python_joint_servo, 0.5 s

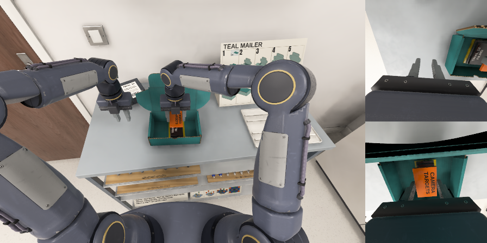R joints -22 47 16 79 -30 69 45, 486 28 952, 0 0 -100, 6 -100 0, 55. L joints 2 22 7 96 -25 66 18, 465 239 979, 0 0 -100, 5 -100 0, 30. Torso joints 486. Base. Head 0 52. Camera 48 1 1493, 61 0 -79, 0 -100 0
right.servo_j([-0.385, 0.825, 0.274, 1.383, -0.522, 1.210, 0.787])
right.gripper.move(0.055)
left.servo_j([0.034, 0.387, 0.117, 1.669, -0.433, 1.150, 0.313])
left.gripper.move(0.030)
torso.move(0.486)
base.move(0.000, 0.000, 0.000)
head.move(-0.001, 0.908)

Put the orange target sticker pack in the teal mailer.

right.servo_j([-0.374, 0.882, 0.244, 1.436, -0.550, 1.097, 0.809])
right.gripper.move(0.050)
head.move(-0.003, 0.908)
